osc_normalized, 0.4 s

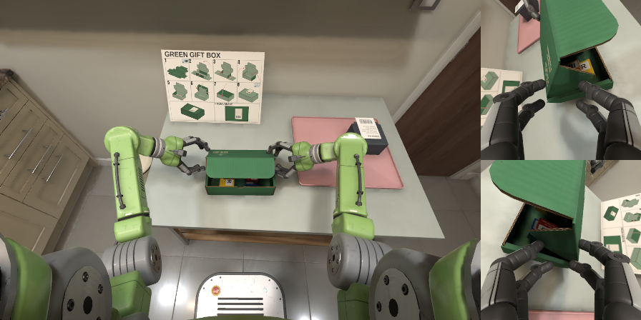R 519 -121 117, 28 69 -67, 82 20 54, 51, tips 18 -34 147, 18 34 147, -18 20 144, -18 -21 144. L 519 137 137, 25 -68 -69, -83 21 -51, 50, tips 19 35 146, 18 -31 146, -18 -34 147, -18 34 147. Base. Head 0 57. Camera 102 1 773, 54 0 -84, 0 -100 0

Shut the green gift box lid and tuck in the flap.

[0.000, 0.000, 0.000, 0.000, 0.000, 0.000, 0.41, -0.001, -0.030, 0.000, 0.000, 0.046, 0.012, 0.000, 0.044, 0.009, 0.000, -0.043, 0.010, -0.085, -0.131, 0.415, 0.161, 0.344, 0.141, 0.16, -0.001, 0.002, 0.007, 0.000, -0.022, 0.000, 0.000, 0.000, 0.000, 0.000, 0.000, 0.000, 0.000, 0.000, 0.000, 0.000, 0.000]
